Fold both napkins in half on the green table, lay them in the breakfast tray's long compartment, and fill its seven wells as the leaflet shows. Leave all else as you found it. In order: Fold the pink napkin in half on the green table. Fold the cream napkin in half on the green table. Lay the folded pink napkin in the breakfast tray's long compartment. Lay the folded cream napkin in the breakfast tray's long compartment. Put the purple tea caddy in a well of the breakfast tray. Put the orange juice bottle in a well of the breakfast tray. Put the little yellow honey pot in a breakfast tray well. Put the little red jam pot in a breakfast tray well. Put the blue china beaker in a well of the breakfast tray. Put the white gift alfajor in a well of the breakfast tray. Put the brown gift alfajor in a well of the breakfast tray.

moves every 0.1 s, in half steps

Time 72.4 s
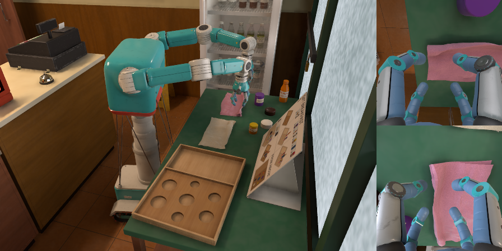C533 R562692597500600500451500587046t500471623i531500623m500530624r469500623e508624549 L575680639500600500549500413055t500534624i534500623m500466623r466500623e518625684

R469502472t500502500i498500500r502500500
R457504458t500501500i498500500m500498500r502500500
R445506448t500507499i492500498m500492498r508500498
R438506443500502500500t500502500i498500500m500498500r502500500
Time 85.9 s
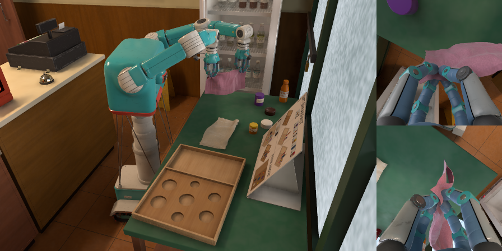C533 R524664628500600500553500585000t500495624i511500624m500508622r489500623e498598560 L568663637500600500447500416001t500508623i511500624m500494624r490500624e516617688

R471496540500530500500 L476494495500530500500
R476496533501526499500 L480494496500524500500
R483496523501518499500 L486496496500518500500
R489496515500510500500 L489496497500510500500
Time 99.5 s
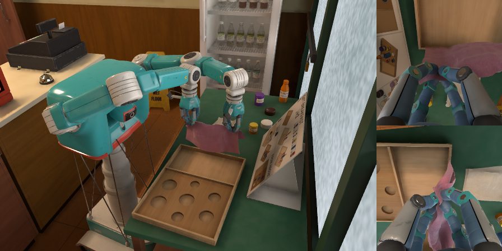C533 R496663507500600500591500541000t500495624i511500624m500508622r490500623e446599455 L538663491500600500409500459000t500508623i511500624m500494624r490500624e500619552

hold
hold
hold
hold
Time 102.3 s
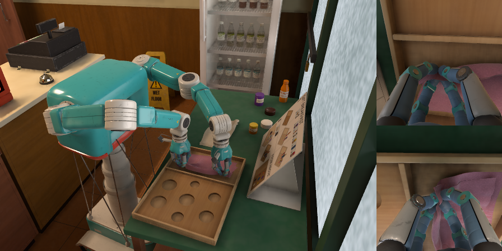C533 R486702485500600500591500540000t500495624i511500624m500508622r490500623e445612437 L528701469507599484408500460000t500508623i511500624m500494624r490500624e496640544

hold
hold
R499496499494500503500t500513492r515500491 L497496500496500501500m500517488
R499496499490500504500t500506495i488500493m500492494r509500494 L499496499490500504500t500495496i487500492m500509492r512500492
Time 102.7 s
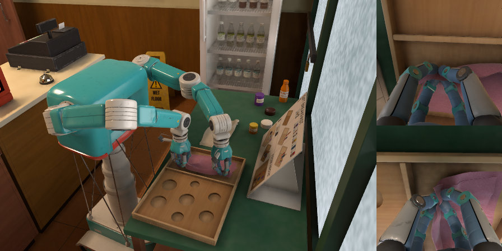C533 R486702485499600497592502540000t500495624i511500624m500508622r490500623e445612437 L528701468506598482409498460000t500508623i511500624m500494624r490500624e497640545

R499496499486500505500t500493498i501500497m500505499r497500498 L499496499484500506500t500506499i501500497m500495497r498500497
R497494497484500506500t500484499i511500499m500514501r489500500 L497494497483500508500t500514500i510500499m500485499r489500499
R496490493483500508500t500482500i512500500m500516502r487500501 L496490493483500508500t500515501i512500500m500483501r487500500
R493488490483500508500t500487501m500512502 L493488490484500506500i511500501m500485502
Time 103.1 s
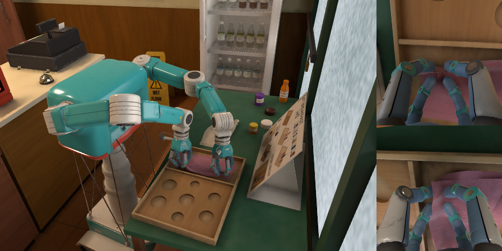C533 R486701484495599487591510540023t500482622i518500622m500517622r482500622e448611443 L527700467501596471409489460022t500519623i518500622m500484622r483500622e501641550

R494486487487500504500t500495501i505500501m500505501r495500501 L494486487487500504500i505500501m500493501r495500501
R492484485 L492484485t500501500
R490482482504500499500t500501500 L492480483504500499500
R491478484513500496500 L491476484514500495500
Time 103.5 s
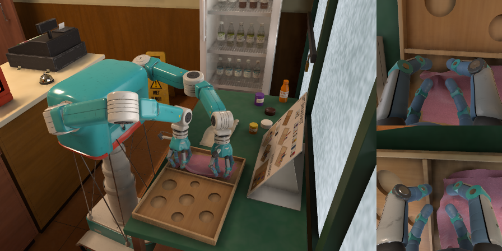C533 R484697480494599484591512540032t500477623i523500623m500523623r477500623e446609442 L526697463500595469409487461033t500523623i523500623m500477623r477500623e500640549

R493470490519500494500 L492468488519500491500
R496464496519500491500e469482460 L496464496519500491500
R497470500513498494500e476482473 L497472500509498489500
R497480500509494498500t500496500i504500500m500504500r496500500 L496482501499496490500
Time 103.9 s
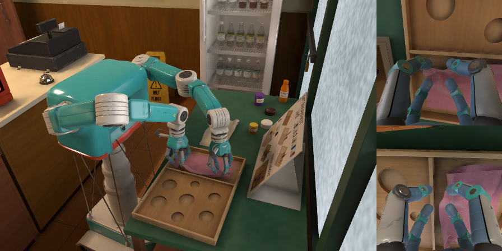C533 R484692479499600495591503541032t500477623i523500623m500523623r477500623e441605434 L525691462506597478409497459033t500523623i523500623m500477623r477500623e494636541

R504482502507486499500t500489500i512500500m500512500r489500500 L501486504493494493500
R506480500507480499500i511500500 L501482504493492498500t500504500i505500500m500496500r495500500
R513482499504476499500t500493500 L502480509497488503500t500511500i512500500m500489500r488500500
R521486500503472500500 L505480517503482506500i511500500
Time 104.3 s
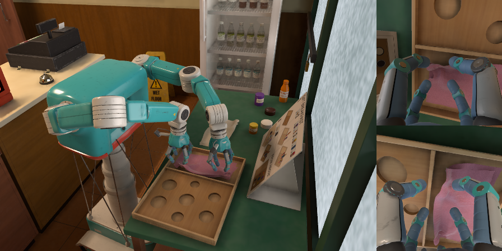C533 R486688479500600500583500555054t500466623i534500623m500534623r467500623e439606431 L526688464510597476412497452046t500530623i529500623m500471623r471500624e498633546

R527492500501468499500 L514488533508474509500
R531496499500466500500 L522496545511468512500
R534498499500466500500 L524502551511464512500
R534498499500468500500 L526502555511464512500
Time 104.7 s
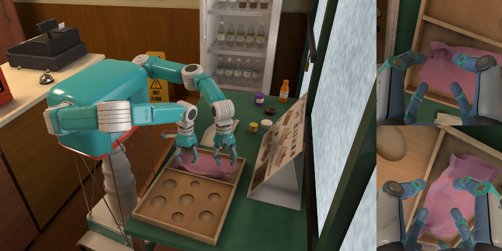C533 R494688479500600500567500574055t500466623i534500623m500534623r466500623e442610432 L531688474506599485427494432055t500534623i534500623m500466623r466500624e500632549

R534500499500468500500e515512516 L523502555511464509500
R536498498499466499500e516514518 L524504554512464508500
R537498499499466499500e516522515 L524504554512464508500
R534500499500468500500e516524515 L524504554512464508500
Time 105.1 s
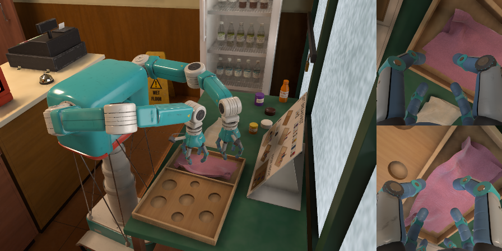C533 R501688478500600500547500588055t500466623i534500623m500534623r466500623e445614435 L536689485503600495448497415055t500534623i534500623m500466623r466500624e503632553

R534500499500468500500e516520518 L524502554511464506500
R535498500500466500500e517518522 L524502556508464503500
R534498499500466500500 L524502556504464502500
R534500499500466500500 L526504555501464501500
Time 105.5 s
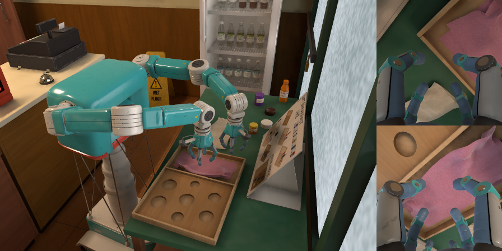C533 R509689478499600500523500597055t500466623i534500623m500534623r466500623e449618440 L542690497500600500473500404055t500534623i534500623m500466623r466500624e507632561

R534500499499468499500 L524504554501464501500
R534498499499468499500 L523502552500466500500
R528498499500472500500 L520502549500468500500
R524498500500476500500 L518502543500474500500
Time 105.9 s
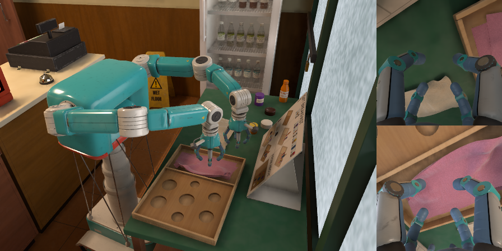C533 R516689478499600500501500600055t500466623i534500623m500534623r466500623e452623445 L547692508500600500498500400055t500534623i534500623m500466623r466500624e512631571

R516498499500484500500 L513500529500482500500
R508498500499490499500 L508498517501488499500
hold
R500496500
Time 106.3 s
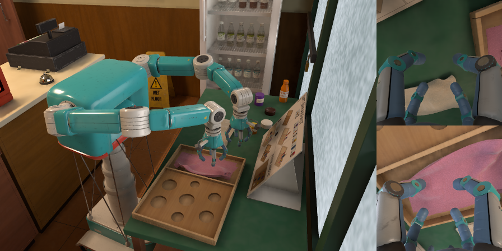C533 R518689478500600500495500600055t500466623i534500623m500534623r466500623e453624447 L548692511500600500505500400055t500534623i534500623m500466623r466500624e513631574

R500496500 L499496501
hold
B499500501
B491500505
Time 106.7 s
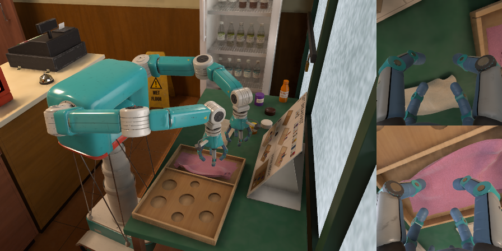C533 R518689478500600500495500600055t500466623i534500623m500534623r466500623e453624447 L548692512500600500505501400055t500534623i534500623m500466623r466500624e513631574

B477500513
B462499523
L493490507 B452499530
R496496504500498500500 B447500532
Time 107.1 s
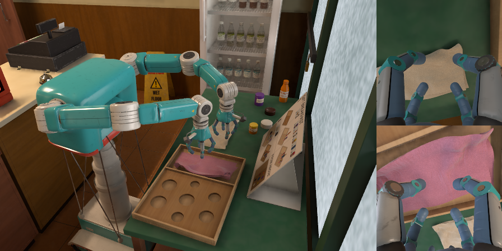C533 R507689489500600500490500599055t500466623i534500623m500534623r466500623e443624456 L535692525500600500510500401055t500534623i534500623m500466623r466500624e497631586

L500500500 B449501534
B456502534
B468503531
R501498499 B483503526
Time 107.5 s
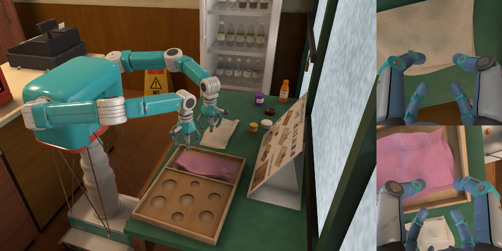C533 R491689503500600500483500599055t500466623i534500623m500534623r466500623e431624465 L518692540500600500516500401055t500534623i534500623m500466623r466500624e477631598

B501504525
B519505526
L506502500499498501500 B535505524
B546505520
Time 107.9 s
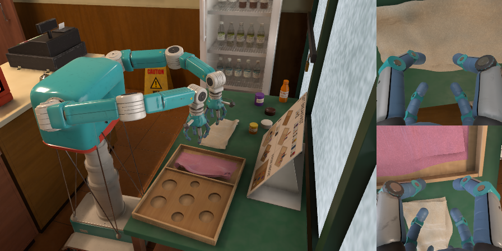C533 R506689515500600500472500596055t500466623i534500623m500534623r466500623e446624471 L528692555500600500528500404055t500534623i534500623m500466623r466500624e478631607

B553506523
B554506525
L500498503 B550507519
R497496497 L496496498 B542508510
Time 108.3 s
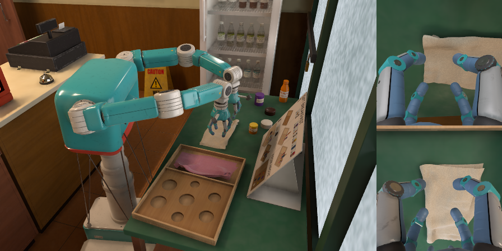C533 R532690528499600500460500591055t500466623i534500623m500534623r466500623e477625476 L548693570500600500540500409055t500534623i534500623m500466623r466500624e491631616

B529509497
B513510485
hold
R493494498501502499500
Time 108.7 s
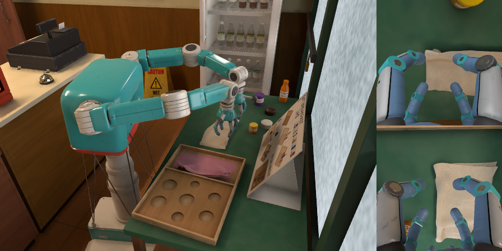C533 R535689524500600500462500592055t500466623i534500623m500534623r466500623e484624474 L552692566500600500538500408055t500534623i534500623m500466623r466500624e498631615

hold
hold
hold
hold
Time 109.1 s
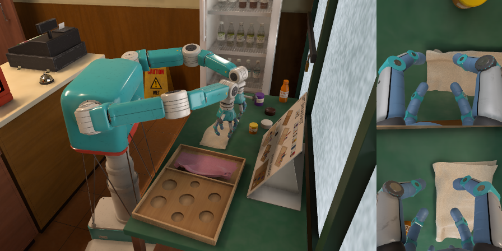C533 R536689525500600500462500593055t500466623i534500623m500534623r466500623e484624474 L553692567500600500539500408055t500534623i534500623m500466623r466500624e498631615

hold
hold
hold
R497498500 L497498500 B500500500
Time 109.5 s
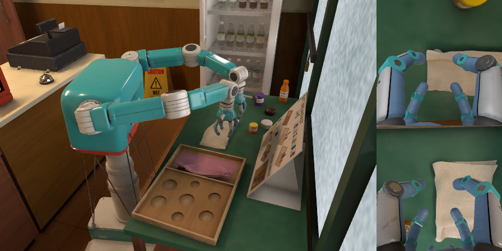C533 R536689525500600500462500592055t500466623i534500623m500534623r466500623e484624474 L553692567500600500539500408055t500534623i534500623m500466623r466500624e498631615

R497508500 L497504497501500501500
R494520497501502501500 L496514496503502503500
R496536496503502506500 L496528490501504504500
R495548494503502506500 L498538489503504506500
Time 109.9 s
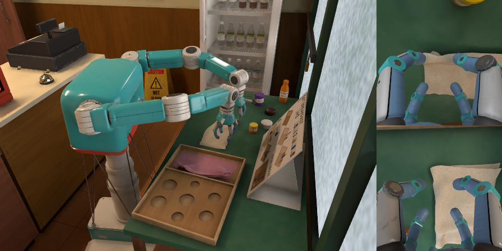C533 R535694524498600501463498593055t500466623i534500623m500534623r466500623e484627474 L552696566498600501537502407055t500534623i534500623m500466623r466500624e498633612

R493550498501502504500 L496540493
R494544500 L496538496
R497534500 L497530500
R497526500 L499522501
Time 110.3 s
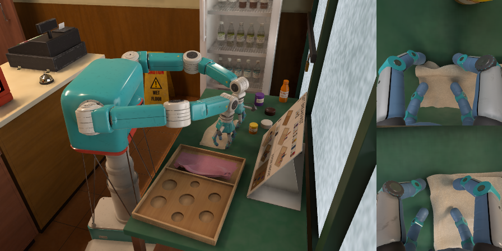C533 R534704524496600502464497593055t500466623i534500623m500534623r466500623e485634474 L552705565496600502536503407055t500534623i534500623m500466623r466500624e499638609

R499514499 L500510500
R499506501 L497504500
hold
L497502500
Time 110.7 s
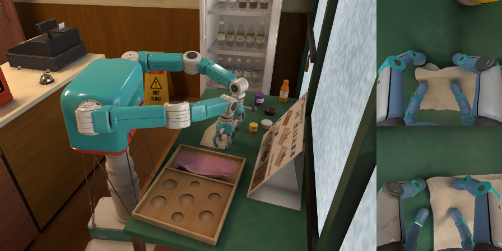C533 R534706524496600502464497593055t500466623i535500623m500534623r467500623e485635474 L552705565497600502537503407055t500534623i534500623m500466623r466500624e499639609

Rr499500501
hold
Lt500500501
Rr498500501
